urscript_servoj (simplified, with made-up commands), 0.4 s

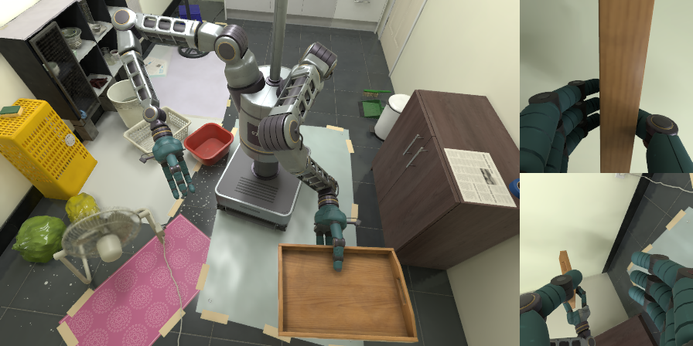R joints 85 64 58 130 7 -1 67, 617 -195 802, 62 64 -46, -33 -33 -89, 89, tips 0 -60 232, 37 57 235, 0 57 235, -37 57 235. L joints -8 85 -50 122 17 -103 -145, 716 484 806, 95 30 1, 0 0 100, 3, tips 0 13 231, 37 -19 234, 0 -19 234, -37 -19 234. Torso joints 7. Camera 1103 293 1772, -57 -17 -81, -33 94 3
right: servoj([1.4849, 1.1181, 1.0060, 2.2732, 0.1272, -0.0190, 1.1758])
right: rq_move(142)
right: set_thumb([0.000, -0.060, 0.232])
right: set_index([0.037, 0.057, 0.235])
right: set_middle([0.000, 0.057, 0.235])
right: set_ring([-0.037, 0.057, 0.235])
left: servoj([-0.1386, 1.4797, -0.8665, 2.1233, 0.2962, -1.8036, -2.5365])
left: rq_move(251)
left: set_thumb([0.000, 0.013, 0.231])
left: set_index([0.037, -0.019, 0.234])
left: set_middle([0.000, -0.019, 0.234])
left: set_ring([-0.037, -0.019, 0.234])
set_torso([0.007])

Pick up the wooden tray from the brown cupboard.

right: servoj([1.4870, 1.1203, 1.0068, 2.2726, 0.1182, -0.0174, 1.1831])
right: rq_move(141)
right: set_thumb([0.000, -0.061, 0.232])
right: set_middle([0.000, 0.058, 0.235])
right: set_ring([-0.037, 0.058, 0.235])
left: servoj([-0.2411, 1.5984, -0.8715, 2.0840, 0.3052, -1.8647, -2.5003])
left: rq_move(255)
left: set_thumb([0.000, -0.003, 0.223])
left: set_index([0.037, -0.006, 0.230])
left: set_middle([0.000, -0.008, 0.230])
left: set_ring([-0.037, -0.008, 0.230])
